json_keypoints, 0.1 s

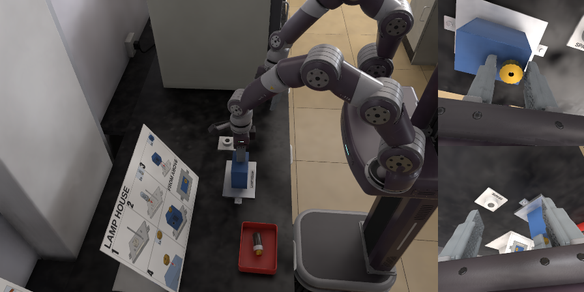R 417 -154 168, 21 31 -93, -82 58 0, 78. L 486 52 116, 0 0 -100, 10 -99 0, 38. Base. Camera 438 856 1047, 10 -66 -74, -99 -10 -4
{"right": {"points": [391.5, -191.3, 279.7, 457.3, -182.8, 168.3, 377.2, -126.2, 168.5]}, "left": {"points": [486.7, 51.9, 236.0, 489.4, 23.5, 115.9, 483.5, 81.3, 116.1]}, "base": [0.0, 0.0, 0.000]}

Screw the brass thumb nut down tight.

{"right": {"points": [391.2, -191.3, 279.8, 457.1, -182.8, 168.5, 376.9, -126.2, 168.6]}, "left": {"points": [485.8, 52.3, 237.2, 501.7, 28.6, 117.0, 468.9, 76.7, 117.3]}, "base": [0.0, -0.1, 0.000]}
